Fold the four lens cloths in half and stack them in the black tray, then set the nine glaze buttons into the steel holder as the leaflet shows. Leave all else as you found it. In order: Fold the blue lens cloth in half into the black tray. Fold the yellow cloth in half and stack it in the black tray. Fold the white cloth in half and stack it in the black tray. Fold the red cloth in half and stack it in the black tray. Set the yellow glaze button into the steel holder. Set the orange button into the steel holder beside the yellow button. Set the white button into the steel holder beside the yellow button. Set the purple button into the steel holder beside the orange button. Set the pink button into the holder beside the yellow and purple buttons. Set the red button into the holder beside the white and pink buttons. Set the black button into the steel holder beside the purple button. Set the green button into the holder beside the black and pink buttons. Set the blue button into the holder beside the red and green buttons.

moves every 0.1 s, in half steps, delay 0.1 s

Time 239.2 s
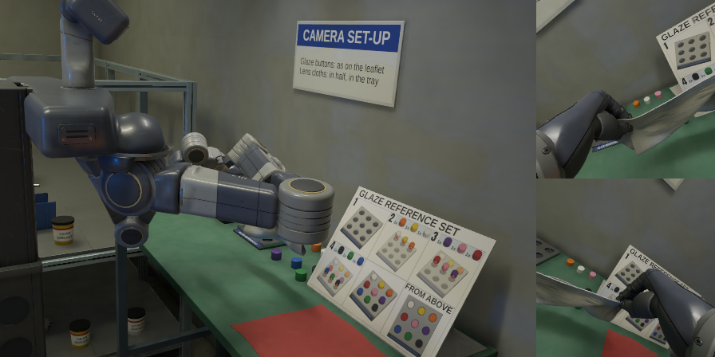C515 R525602545518596520584474548000t514546624i525549625m506552627r490543556l478542551e519566448 L498609588531595505423528442000t515458625i525451625m506450625r490457556l478458551e414628584

R494526491 L497504496504510511500
R495518493 L498502498503506508500
R495508497500500502500 L496500499503504504500
hold
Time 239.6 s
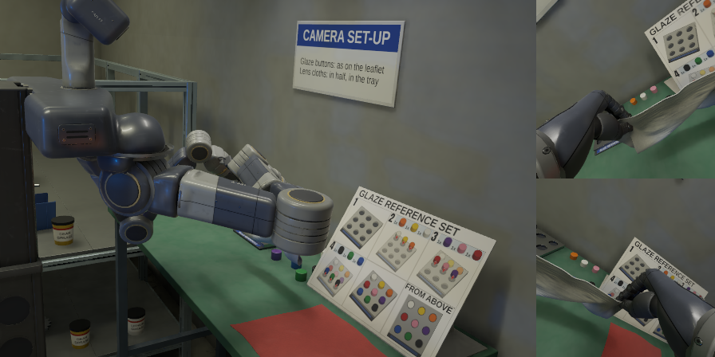C515 R524607544517597519584476549000t514546624i525549625m506552627r490543556l478542551e518569446 L498610588525597506418524447000t515458625i525451625m506450625r490457556l478458551e416627586

L498498500
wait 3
L496498501
L496498503
hold
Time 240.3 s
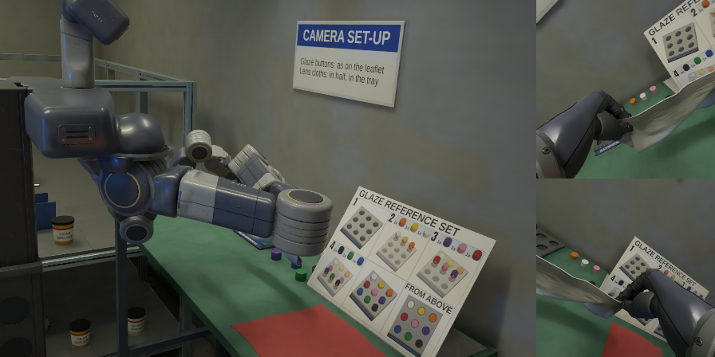C515 R524607544516597519584476549000t514546624i525549625m506552627r490543556l478542551e518569446 L498610588525597506418524448000t515458625i525451625m506450625r490457556l478458551e416627586

R498500500
hold
hold
R498498498
B501504501
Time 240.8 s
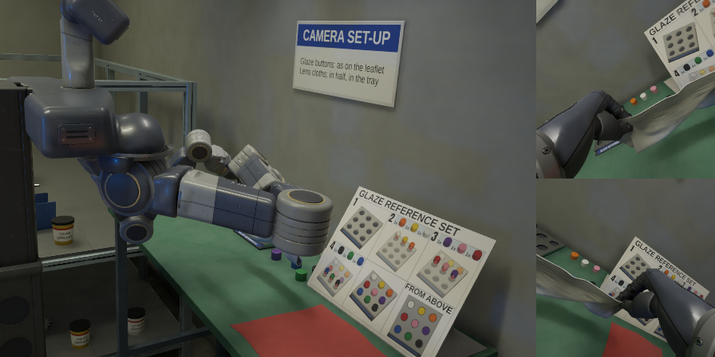C515 R524607544516597519584476549000t514546624i525549625m506552627r490543556l478542551e518569446 L498610588525597506418524447000t515458625i525451625m506450625r490457556l478458551e416627586

B504513505
B507524509
B510534513
B513543516
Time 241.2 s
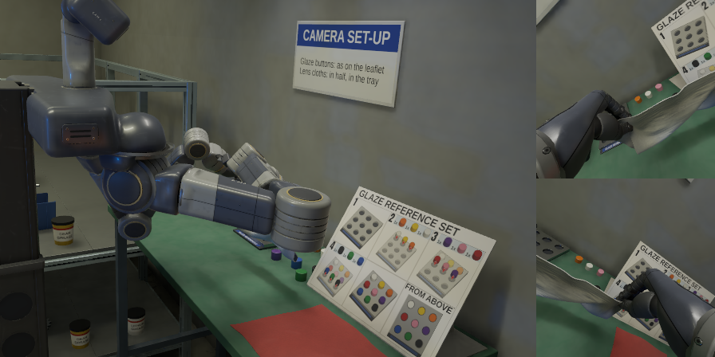C515 R521607556516597520583476551000t514546624i525549625m506552627r490543556l478542551e517569459 L493609599524597507420524446000t515458625i525451625m506450625r490457556l478458551e411627595

B515551518
B516557520
B517561522
B518562524
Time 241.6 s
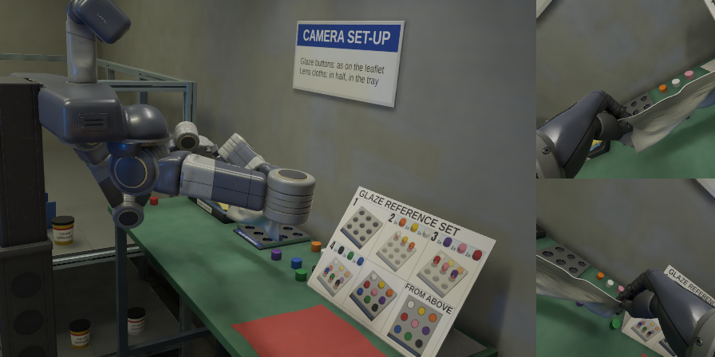C515 R510607588515597521580476556000t514546624i525549625m506552627r490543556l478542551e512569490 L480610629524597508423524441000t515458625i525451625m506450625r490457556l478458551e398627620

Rt507541473 B518563524
B518562523
B517558521
B515553520
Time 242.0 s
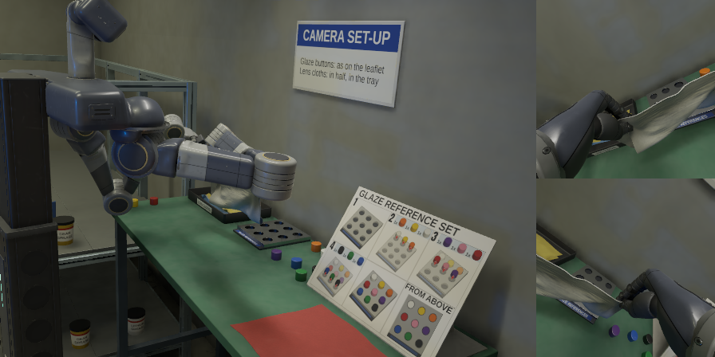C515 R496607622513597521575476561000t514546624i525549625m506552627r490543556l478542551e505569524 L463610662524597510427524435000t515458625i525451625m506450625r490457556l478458551e383627646

B513546517
B511537514
B508528510
B505518507
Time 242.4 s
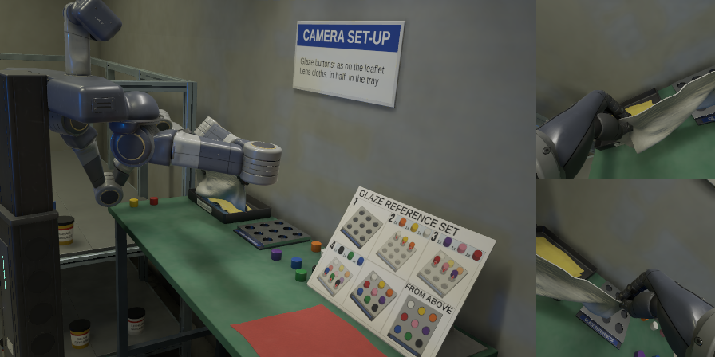C515 R486607644512597522573476564000t514546624i525549625m506552627r490543556l478542551e499569546 L451610682523597510430524432000t515458625i525451625m506450625r490457556l478458551e371627662

hold
hold
hold
hold
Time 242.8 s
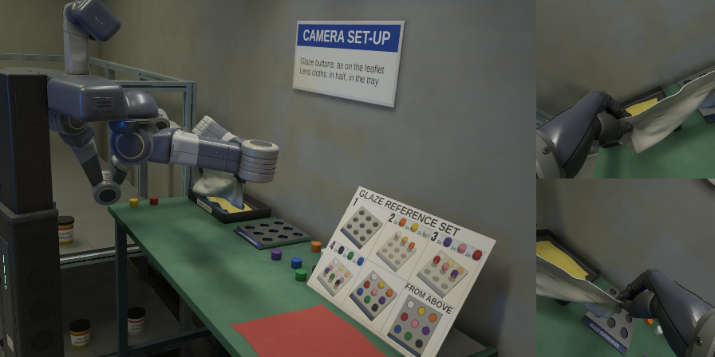C515 R485607645512597522572476565000t514546624i525549625m506552627r490543556l478542551e499569548 L450609682523597511431524432000t515458625i525451625m506450625r490457556l478458551e370627664

hold
hold
hold
hold
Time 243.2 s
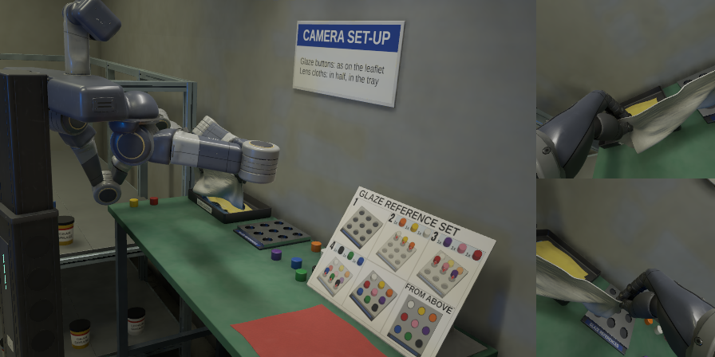C515 R485607645512597522572476565000t514546624i525549625m506552627r490543556l478542551e499569548 L450610683523597511431524432000t515458625i525451625m506450625r490457556l478458551e370627664

hold
hold
hold
R495498515500502500500 L497500517
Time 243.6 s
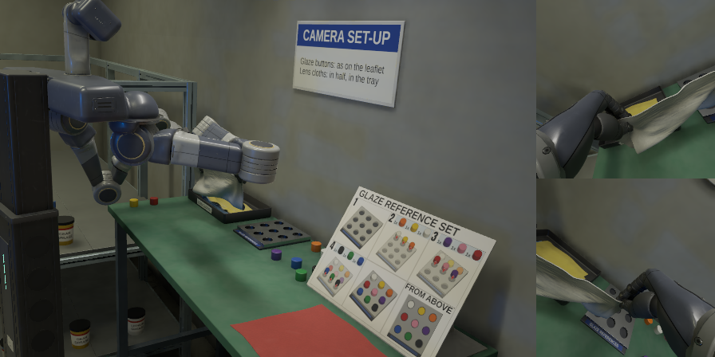C515 R485607645512597522572476565000t514546624i525549625m506552627r490543556l478542551e499569548 L450610683523597511431524432000t515458625i525451625m506450625r490457556l478458551e370627664

R490498532 L495498538502502498500
R487500551502504498500 L495498562502506498500
R487500565503506495500 L495500576502506498500
R489498573503508495500e492496581 L499500584503506495500
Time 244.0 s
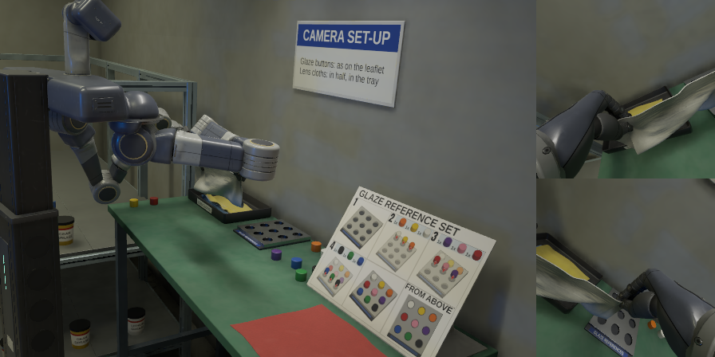C515 R483607656514596523574475562000t514546624i525549625m506552627r490543556l478542551e498570561 L450610695524596511429525435000t515458625i525451625m506450625r490457556l478458551e368626666

R493498572503508495500e486494580 L501498585503508495500
R494498570503506495500e481496577 L505498582503508495500
R498500567503508495500e480500569 L510498579503506495500
R504498564503508495500e477498565 L514498577505506495500
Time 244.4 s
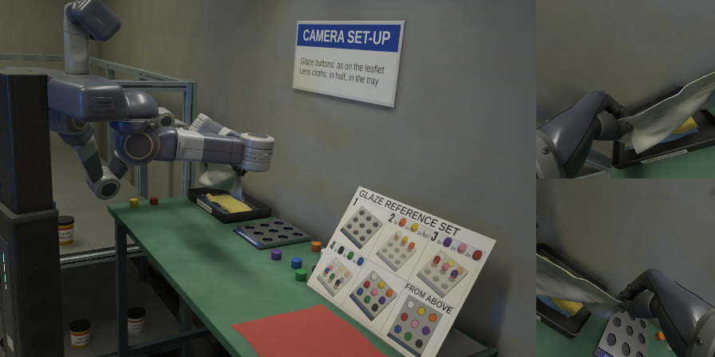C515 R482607672518595524577471557000t514546624i525549625m506552627r490543556l478542551e495569577 L452610713528595511426529439000t515458625i525451625m506450625r490457556l478458551e366623672

R509498561503508495500e479498553 L519498574505506495500
R513500563503506495500e475500553 L522500575503506495500
R516500564505506495500e473502552 L526500579503506495500
R520504564505508495500e469502554 L530504578505506495500
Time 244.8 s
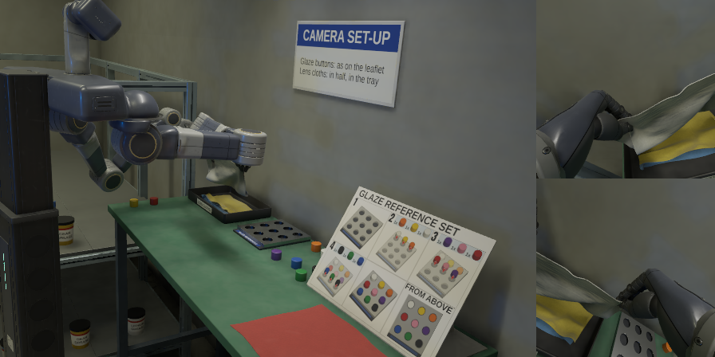C515 R485607686522594524579468553000t514546624i525549625m506552627r490543556l478542551e489568590 L457610730531594512424532443000t515458625i525451625m506450625r490457556l478458551e368617678

R524504563505508493500e468502550 L534504573505506493500
R528506554503508493500e469504544 L536506563505506493500
R532508543503506495500e475504533 L540508552505506495500
R536512530503504495500 L542512539
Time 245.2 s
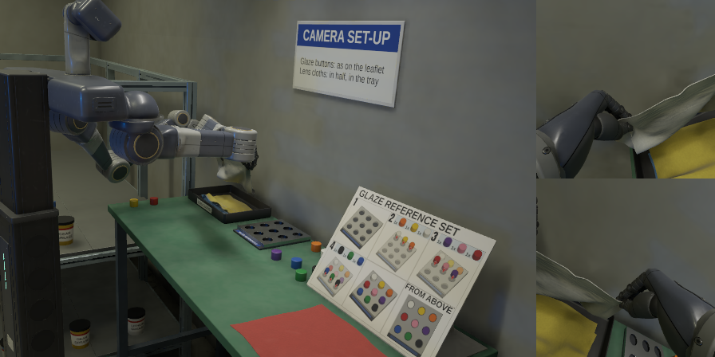C515 R491609699527593525580464547000t514546624i525549625m506552627r490543556l478542551e483569599 L465612744535593513422536448000t515458625i525451625m506450625r490457556l478458551e372611684

R538516520504502497500 L544516529504502497500
R537524516504502497500 L540522521503500495500
R535528512 L536526518
R521530506 L523530512
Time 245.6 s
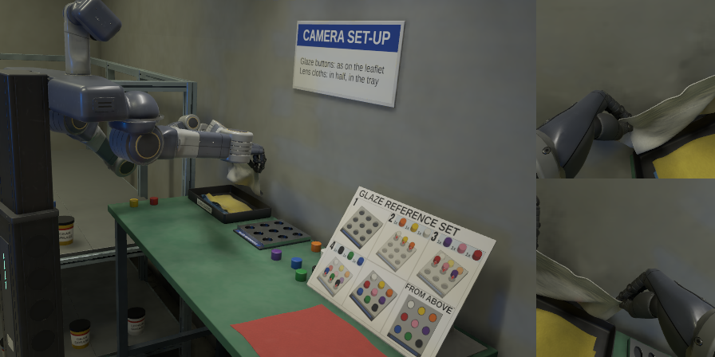C515 R498614704529592526580462546000t514546624i525549625m506552627r490543556l478542551e481572601 L474617750537592513423538449000t515458625i525451625m506450625r490457556l478458551e377606685

R508532501 L509532504
R497534492502500498500 L495534495
R489536486e499514496 L486534488
R485536482500500500500 L481534485
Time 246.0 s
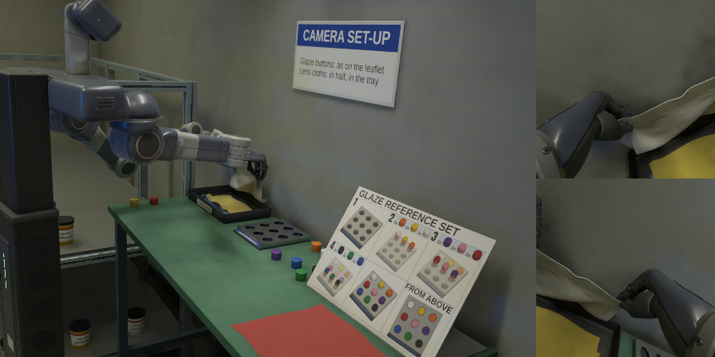C515 R498622704530592527580461546000t514546624i525549625m506552627r490543556l478542551e480575601 L474624750537592514423538449000t515458625i525451625m506450625r490457556l478458551e377609683

R482534481498500502500 L479534484500500502500
R478534480497500505500 L474532482499500504500
R476532480497500505500 L472532483497500505500
R474532478497500505500 L472530481497502505500
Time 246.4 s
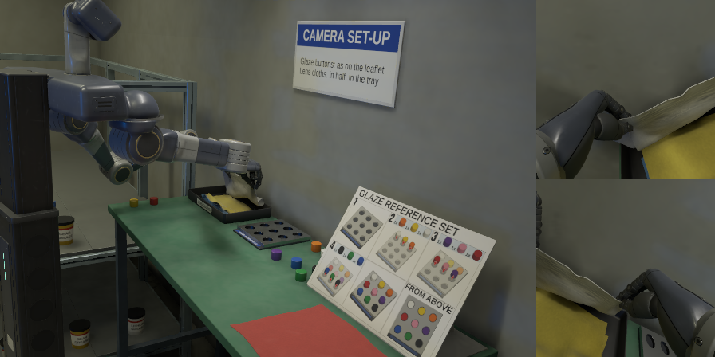C515 R493629701527593525581464547000t514546624i525549625m506552627r490543556l478542551e480579600 L469632747535593513422536448000t515458625i525451625m506450625r490457556l478458551e373614679

R474532478497500505500 L472530481497502507500
R473534476497500507500 L470530481497500507500
R473534476497500507500e499514496 L470530481497500507500
R471534477495500507500e498510498 L470528479495502507500
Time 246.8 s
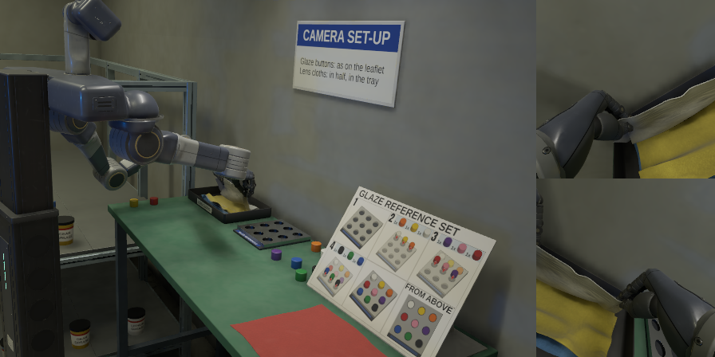C515 R486637697523595523582468547000t514546624i525549625m506552627r490543556l478542551e480583599 L463639743531594511421532448000t515458625i525451625m506450625r490457556l478458551e369619676

R472532479495500507500 L468528479495502507500
R472528479497500505500 L470524481497500507500
R474524478497500505500 L472520483497500507500
R476522480495500507500 L474516482497500507500
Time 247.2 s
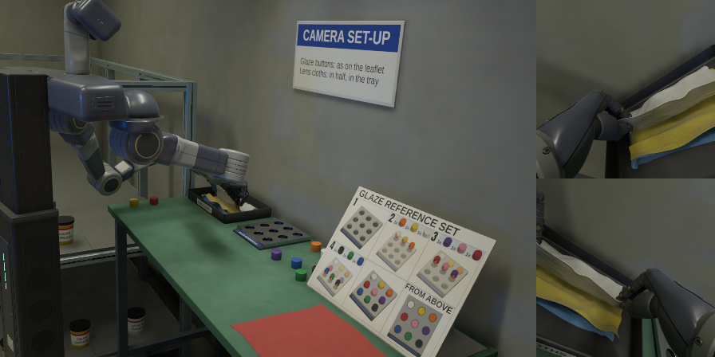C515 R480643693519596521583473548000t514546624i525549625m506552627r490543556l478542551e479586598 L456644739527596508419527448000t515458625i525451625m506450625r490457556l478458551e365622673

R478518482495500507500 L477512484497502505500
R483514485 L482508489497502505500
R490508488498500502500 L486504492
R495502493 L493502493498500502500
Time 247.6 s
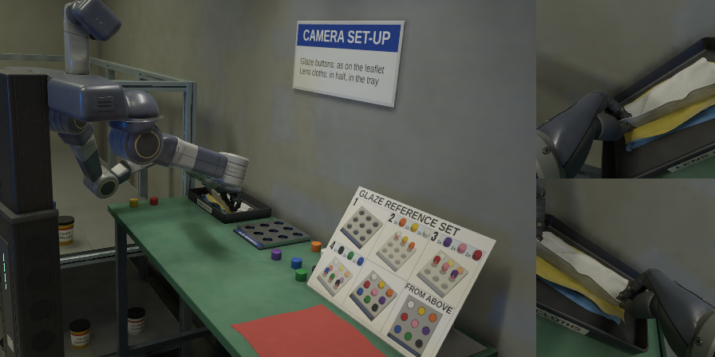C515 R476647690516597518584477549000t514546624i525549625m506552627r490543556l478542551e479588597 L452647737524597506418523448000t515458625i525451625m506450625r490457556l478458551e363624671

hold
R501498496
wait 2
Rt507538476i492480489m498478485r500500501 Lt506458475i491520489m498518489r499500500
Rt504519489i496495497m500491492r500498504l500500501 Lt503477488i496508496m499506495r499500503l500500502
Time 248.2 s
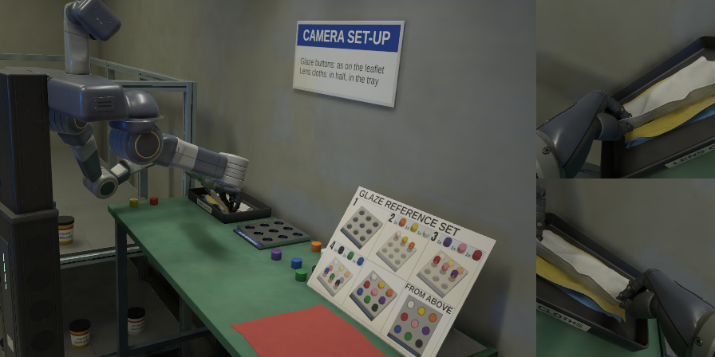C515 R476647690516597518584477549000t514546624i525549625m506553627r490543556l478542551e479588597 L452647737523597505418523448000t515458625i525451625m506450625r490457556l478458551e363624671

Rt501493499i499509499m500507497r500496505l501498506 Lt500503498i499491500m500490500r500504505l501503505
Rt501480501i499516500m500513499r500498508l501498507 Lt500515500i499484501m500484501r500502509l501502507
Rt501477502i500516499m500513500 Lt500518500i499482500m501484501
Ri499511500r500500504l500499503 Li498488499r500500504l500500504
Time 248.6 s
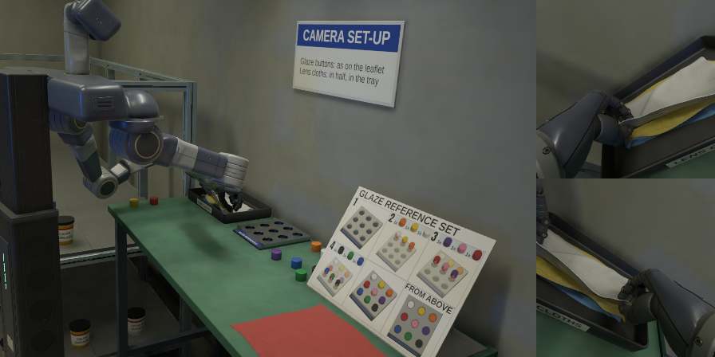C515 R476647690516597518584477549018t515531624i524564625m506565625r490540564l479540558e479588597 L452647737523597505418523448018t515468624i525436626m506435625r490460564l479461558e363624671

Rt500495500i500503500m500502500r500500502 L499498496i499497499m500498500r500500502
hold
L499498496t500502500
R497496496498498502500 L497496494498500502500t499502501
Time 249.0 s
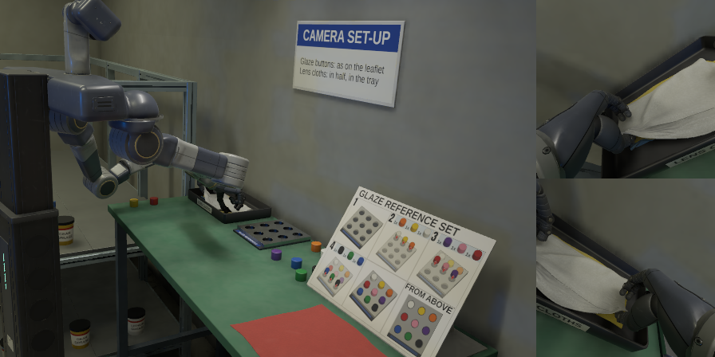C515 R476647690516597518584477549026t516526624i524568625m506567625r490540566l479539559e479588597 L452647737523597505418522448027t515475624i524433625m506433625r490460566l478461560e363624671

R495490497497498505500i500501500m500501500 L493494493497500507500i500499500m500499500
R495484495497500507500e506486501 L488488492496500509500t500500501
R495480495496500509500t499498500i500502500m500503500 L486484490494502509500t500501500i500498500m500498500e497490517
R495476495494500509500 L486480490494502509500t501500500m500498500
